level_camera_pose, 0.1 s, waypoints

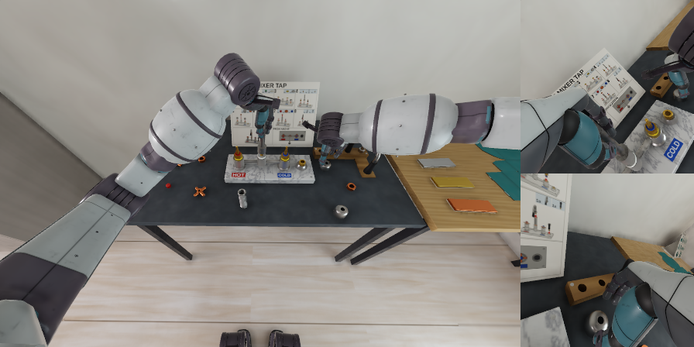R 303 556 532, 1 100 1, 78 -2 62, 60, tips 21 18 153, 34 98 154, 9 99 155. L 10 404 519, 0 100 0, -38 0 -93, 9, tips 22 -41 153, 34 -71 155, 9 -70 154. Base. Head 1 52. Camera 1408, 0 78 62, 100 0 0
R576639383501600501578498562060t500500500i500500500m500500500 L502601380500600500462500407009t500500500i500500500m500500500 B500500500 E500500

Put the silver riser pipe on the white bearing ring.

L502601380500600501462501407000t502492498i499506498m500503498
